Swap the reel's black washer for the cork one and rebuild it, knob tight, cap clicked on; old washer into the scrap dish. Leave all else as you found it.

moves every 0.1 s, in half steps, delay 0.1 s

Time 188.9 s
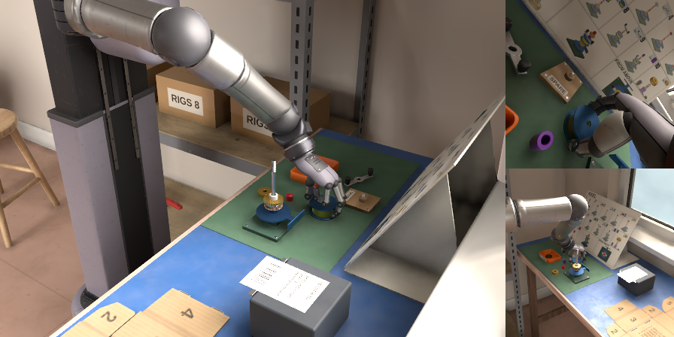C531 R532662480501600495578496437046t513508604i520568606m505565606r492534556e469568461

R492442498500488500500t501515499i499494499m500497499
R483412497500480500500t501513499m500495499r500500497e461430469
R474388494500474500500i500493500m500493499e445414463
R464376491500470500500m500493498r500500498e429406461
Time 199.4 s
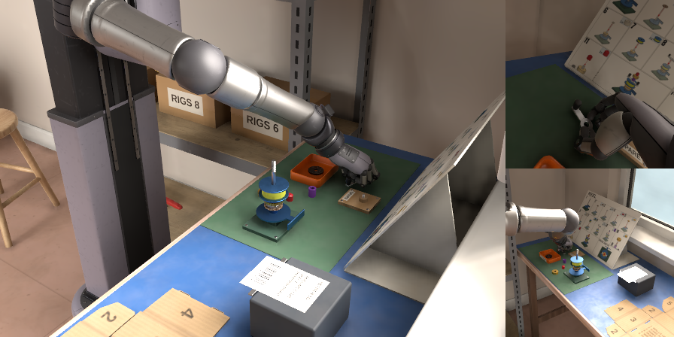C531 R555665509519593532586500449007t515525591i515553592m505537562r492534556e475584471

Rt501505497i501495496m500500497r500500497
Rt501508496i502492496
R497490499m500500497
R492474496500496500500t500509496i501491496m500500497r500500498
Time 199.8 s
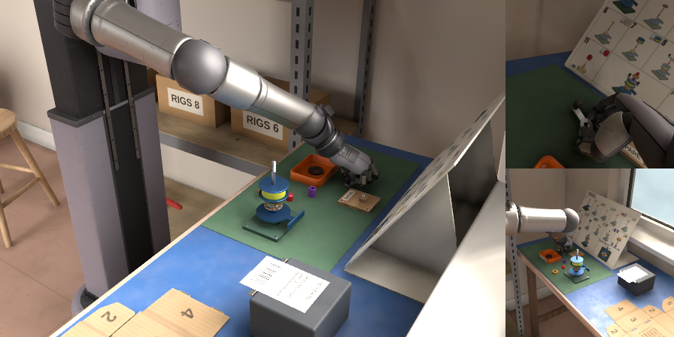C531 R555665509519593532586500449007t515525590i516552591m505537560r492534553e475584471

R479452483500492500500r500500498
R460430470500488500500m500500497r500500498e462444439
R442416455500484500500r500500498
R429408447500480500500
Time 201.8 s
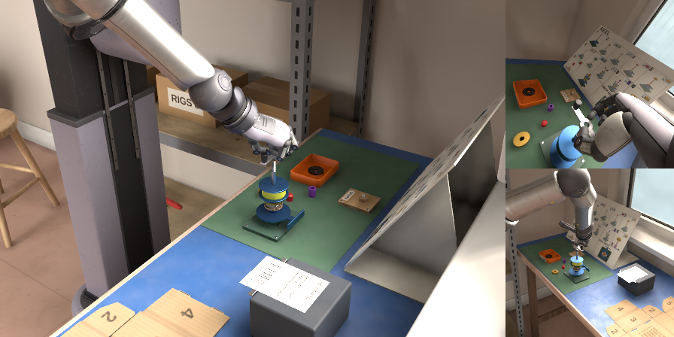C531 R507627471505593537599500487008t515525590i515552592m505538552r492536547e431534448

R501506502
R501512502
R501520502
R500528500
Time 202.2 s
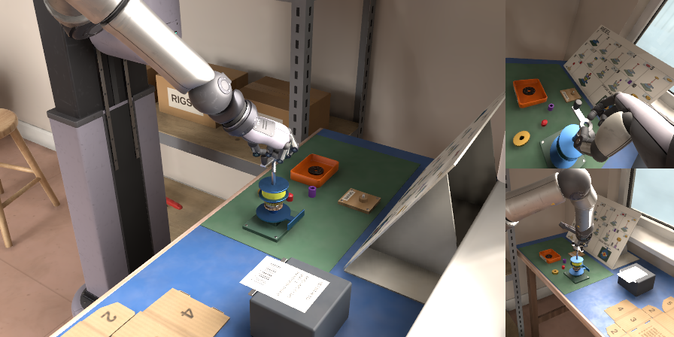C531 R507629471505593537599500488008t515525590i515552592m505538552r492536547e431535447

R501546502
R501562502
R501562502
R500550500t500507497i501493497
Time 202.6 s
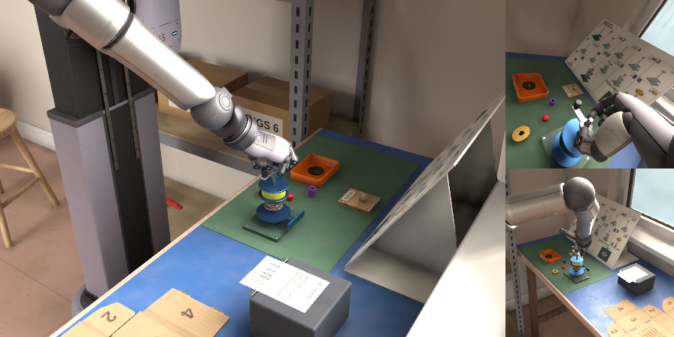C531 R507636471505593537599500488008t515525591i515552592m505538552r492536547e430543444

R500530500t500502499i500498499
Rt500499500i500501500
R501506502t500498500i500502500
Rt499496500i499504500
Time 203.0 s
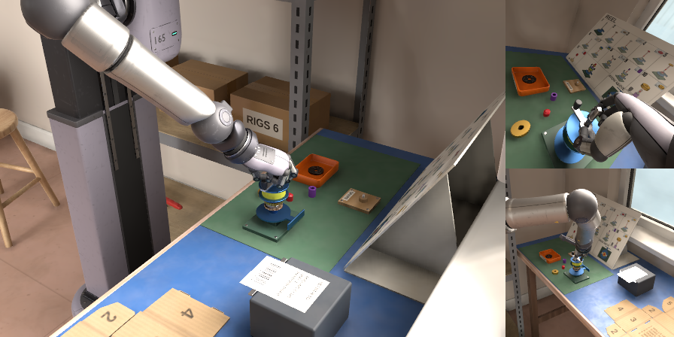C531 R507642471505593537599500488008t515524591i515552592m505538552r492536547e430550442

Rt499498500i499505500m500499503r500499503
Rm500499506r500498505
Rm500499507r500498507
Rm500499506
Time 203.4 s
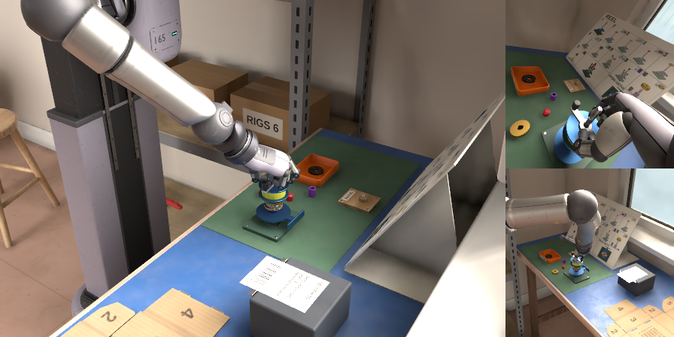C531 R507642471505593537599500488013t514521591i514557592m505537556r492534550e430551441

R499490503m500500504r500500504
R498476501
R499456503
R499436503m500500501
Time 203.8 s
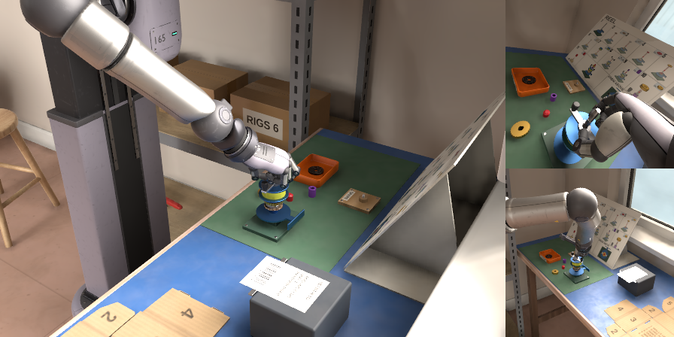C531 R507640471505593537599500488013t514522591i514558592m505536561r492534555e430549442

R499428503
R499432503
R499450503
R500470500
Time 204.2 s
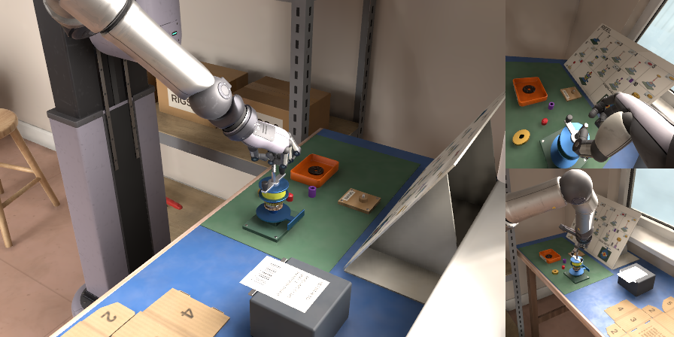C531 R507629471505593537599499488013t514522591i514558592m505536562r492534555e430538446

hold
hold
hold
hold
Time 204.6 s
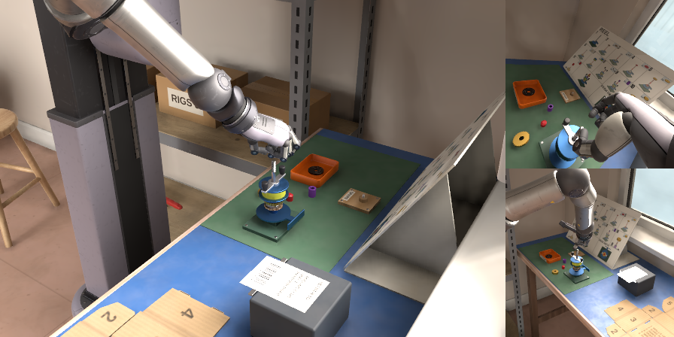C531 R506627471505593537599500488013t514522591i514558592m505536562r492534555e431533448

hold
hold
R501500504
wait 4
R501498502t500498504i500503505m500500504
Rt500490511i501513512m499504520
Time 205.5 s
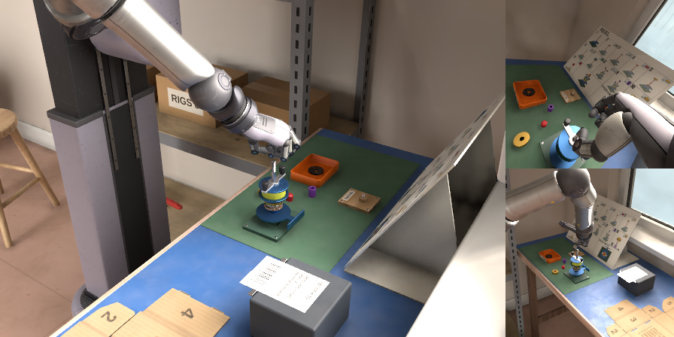C531 R507627471505593537599500488013t514522591i514558592m505536562r492534555e431533448

Rt500477514i502524513m499523537
Rt501473509i503524508m500544538
Rt498478502i503517501m501548523
Ri504508499m501532507
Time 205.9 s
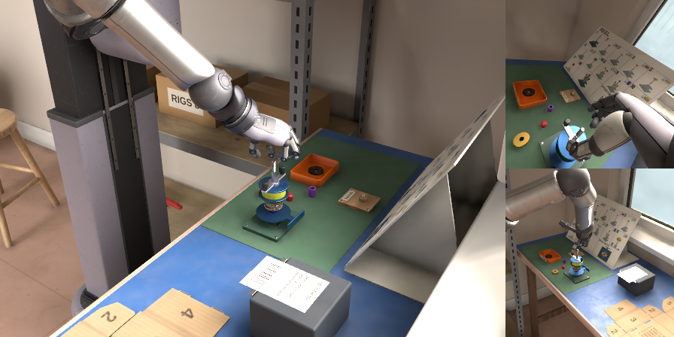C531 R507627471505593537599500488053t515502605i516581606m504554598r492534555e431533448

Rt498494499m501517500
hold
R501500504t500506501i501495501m500496500
R509504513496502501500t500512501i501488501m500489500
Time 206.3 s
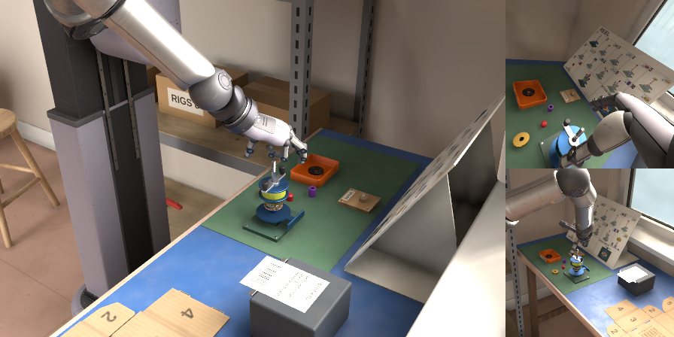C531 R507627471505593537599500488081t512489603i519589604m505589606r492534555e431533448

R517512525491504501500t500515501i500487501m500489500
R524518532488506504500t500513500i500489500m500489500e504546478
R528522534488508504500t500512500i500490500m500488500e510558476
R528526534488508504500t500514500i500490500m500488500
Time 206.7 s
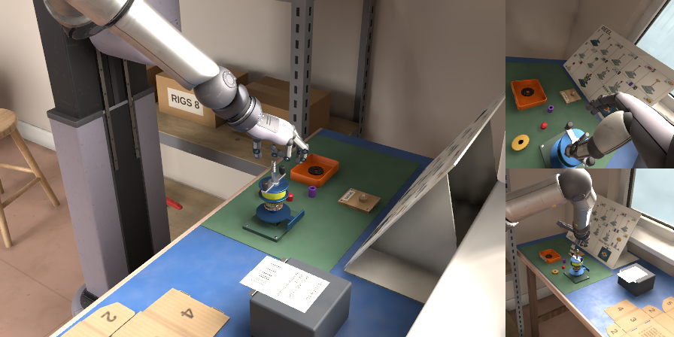C531 R509629474505594534599500486060t513504605i520575606m505577606r492534555e431537447

R526528533487508502500t500513500i500490500m500488500
R527528532487508502500i500489500m500489500
R528530534487510502500t500503499i500497499m500497499
R528530534487510502500t500499500i500497500m500497500
